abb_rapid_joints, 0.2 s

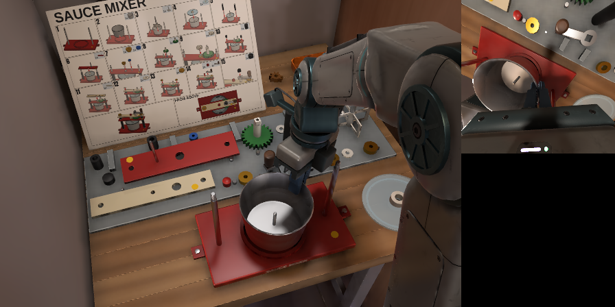R joints 12 10 -5 123 9 52 -43, 417 -77 973, -5 13 -99, 36 -92 -14, 4. Torso joints 487. Camera 60 196 1599, 59 -24 -77, -42 -91 -4
MoveAbsJ [11.6,9.7,-4.7,123.4,8.7,52.0,-43.2], vmax, fine, tool0;
g_MoveTo 3.6;
Set_torso [487.4];

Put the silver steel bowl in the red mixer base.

MoveAbsJ [11.9,10.8,-4.7,123.9,9.4,51.0,-44.1], vmax, fine, tool0;
g_MoveTo 0.0;
